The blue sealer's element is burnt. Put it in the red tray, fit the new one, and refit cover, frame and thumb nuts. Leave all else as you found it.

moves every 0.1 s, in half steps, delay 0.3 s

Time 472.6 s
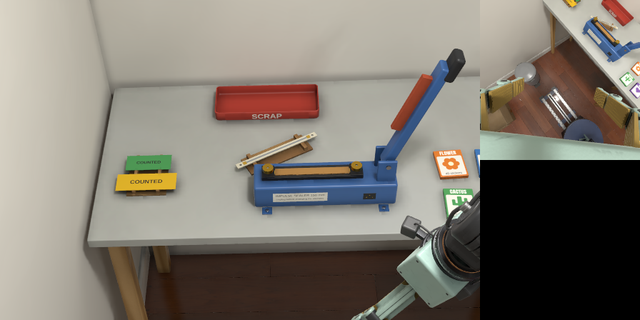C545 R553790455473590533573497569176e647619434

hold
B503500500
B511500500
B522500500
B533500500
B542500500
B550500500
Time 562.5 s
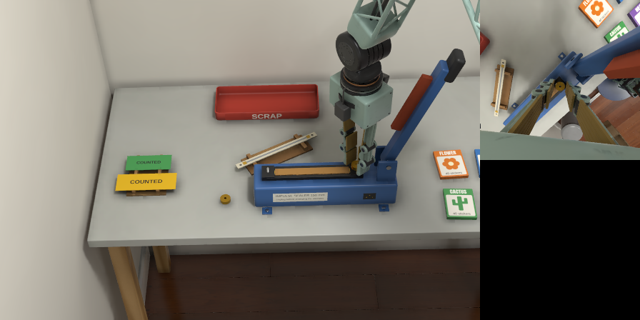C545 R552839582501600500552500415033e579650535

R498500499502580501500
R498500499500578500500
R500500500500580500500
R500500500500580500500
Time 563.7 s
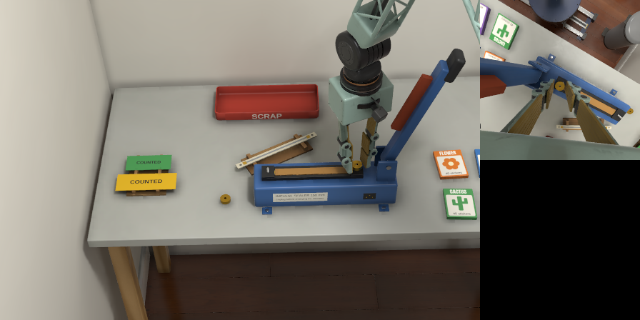C545 R552839582501600500404501473033e579650535

hold
hold
R500500500500500500489
hold
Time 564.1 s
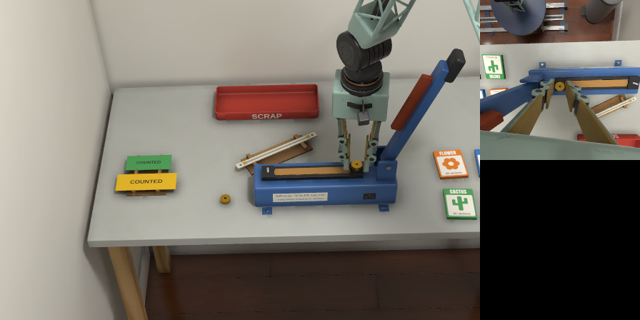C545 R552839582501600500402501518033e579650535

hold
hold
R498500499500484500500
R498500499500452500500
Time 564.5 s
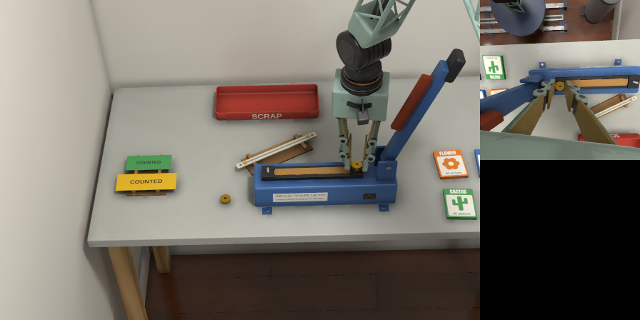C545 R553839582501600500402501519025e579650535

R500500500500428500500
R500500500498420499500
R500500500498418499500
R500500500498420499500
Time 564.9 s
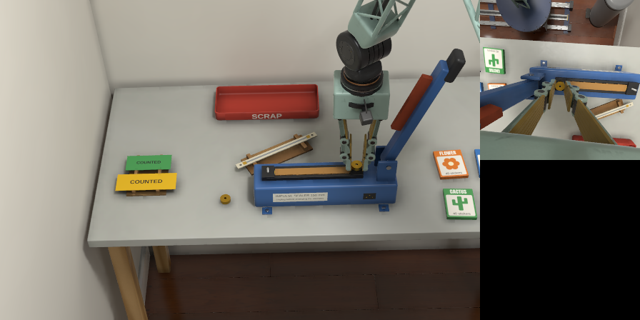C545 R552839582501600500400501502025e579650535

R500500500500420500500
R500500500499420502500
R500500500497420500500
R500500500498420499500
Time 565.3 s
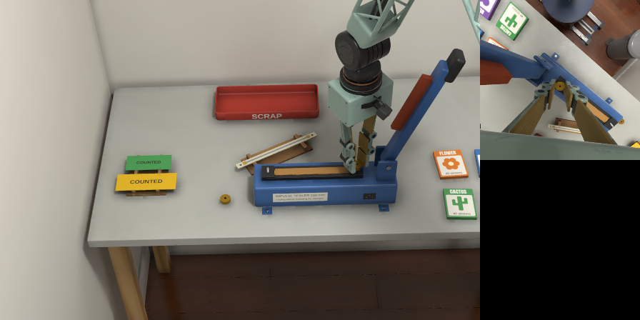C545 R552839582502600500417501444025e579650535

R500500500500420500500
R502500501500420500500
R502500501500420500500
R502500501500422500500
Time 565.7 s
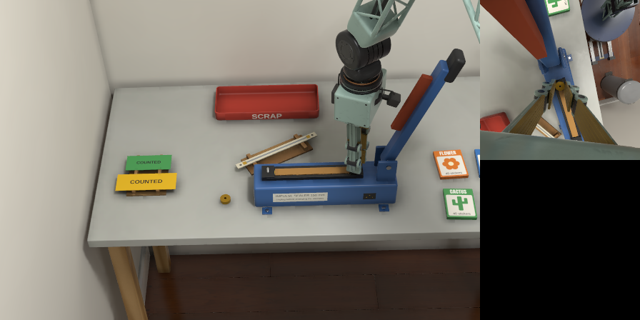C545 R552839582502600500466500406025e579650535

R502500501498422499500
R502500501498420499500
R499500502500420500500
R502500501500420500500
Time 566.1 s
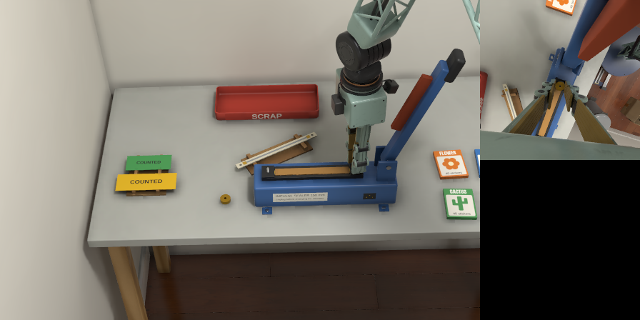C545 R552839581501600500526500403024e579649535

R502500501500420500500
R499500502500422500500
R499500502500422500500
R500500503498420499500
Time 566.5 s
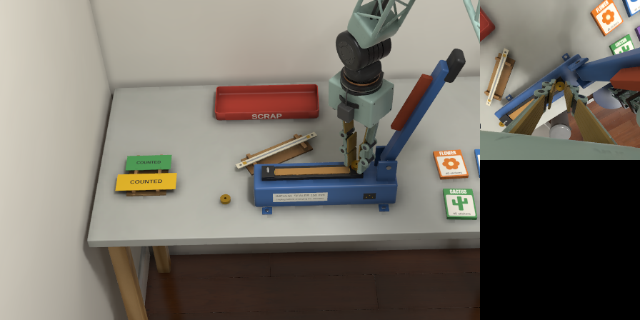C545 R552839582501600500577499437024e579650535

R500500503500420500500
R499500502499426502500
R499500502500456500500
R500500503500486500500
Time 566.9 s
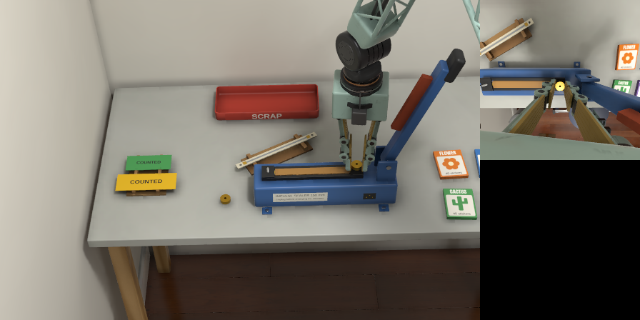C545 R552839582502600500600498493024e579650535

hold
hold
R499490502
R499478502
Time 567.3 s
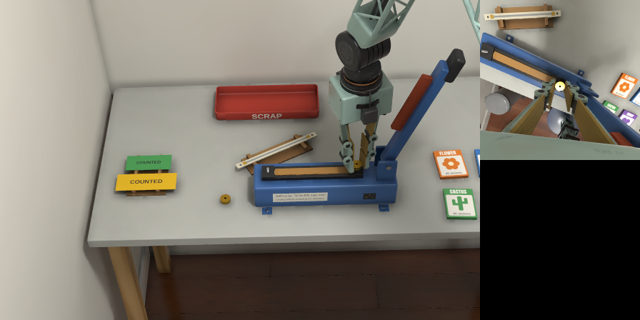C545 R552839582502600500596498529024e579650535

R499470504500506500500
R499468510500516500500
R498474524500534500500
R496482539500552500500
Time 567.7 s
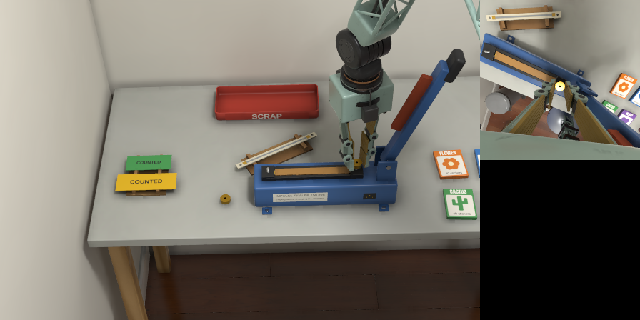C545 R552837582501600500596499529024e580648534

R494492547500564500500
R495500546502568501500
R496506541503568500500
R496506539503568500500
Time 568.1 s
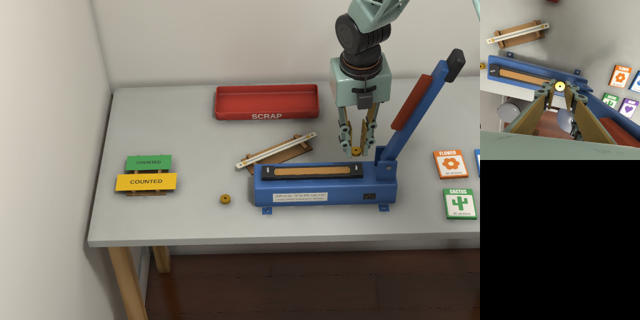C545 R552831587501600500600499504024e582646533

R496510536503570500500
R496514533503570500500
R496516533504570501500
R497516529504570501500
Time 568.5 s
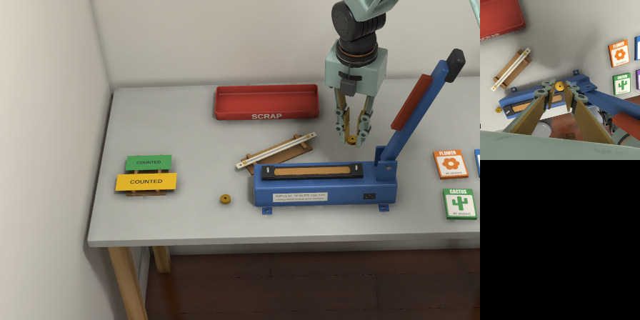C545 R551832596501600499588498453024e582650538

R498520527503568500500
R496524526502568501500
R498526524502570501500
R497528521502570501500
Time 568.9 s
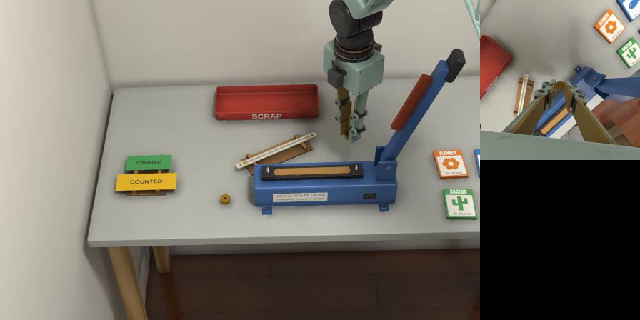C545 R550834603501600499557499418024e581655542

R497532519503570500500
R499534517503570500500
R498536514502570501500
R500540513502568501500
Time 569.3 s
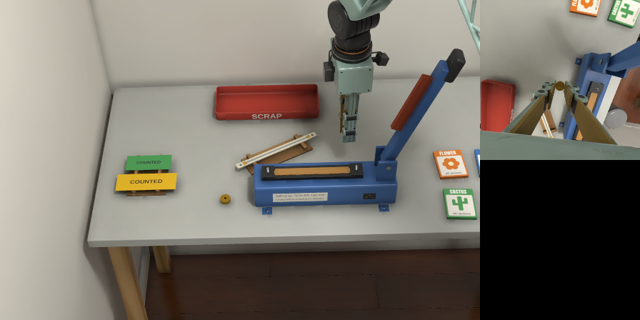C545 R549841609500600499500499400024e580660548

R499544510502566501500
R499548507502564501500
R500542503502548501500
R499534502502530501500
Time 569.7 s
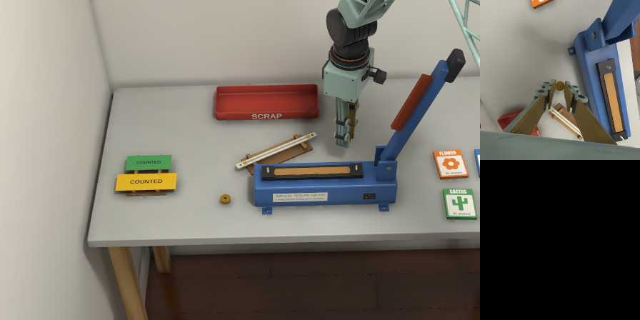C545 R549849612500600499449500414024e579667553

R500526500500514500500
R500520500500504500500
R500512500
R500502500501500498517
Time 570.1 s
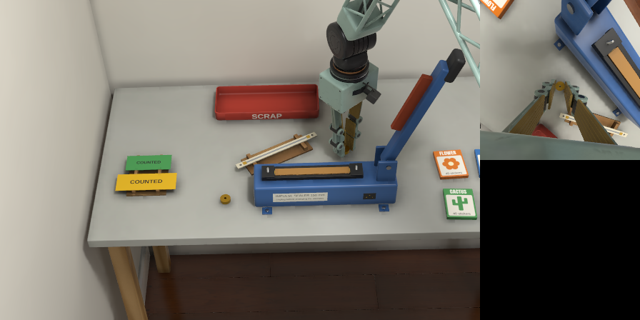C545 R549858613500600500421500439024e577673558

hold
hold
hold
hold
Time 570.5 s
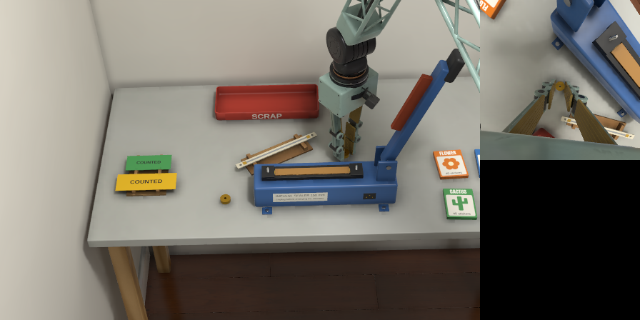C545 R549861613500600500420500441024e576675559

hold
R500488500
R500476500500502503514
R500464500500510503500
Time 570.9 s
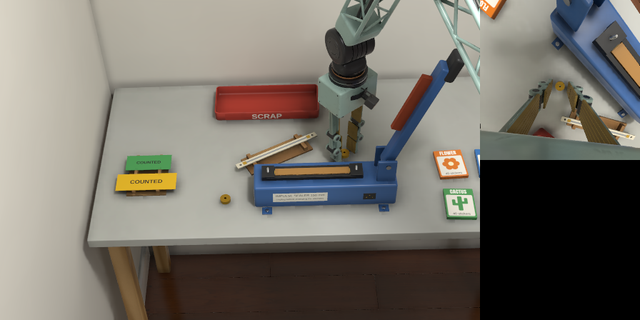C545 R549861613501600500420500441042e576675559

R498458499499520504500
R495446493498538509500
R492438488498556512500
R489440482494564513500
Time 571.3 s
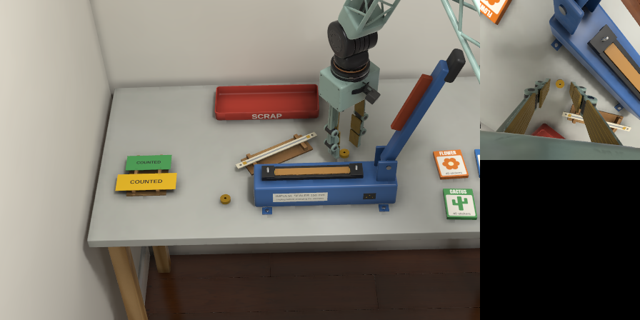C545 R549855613499600500416499445056e577672557

R486446480491568513500
R484454479490568515500
R481460473490566515500
R478466471487566515500
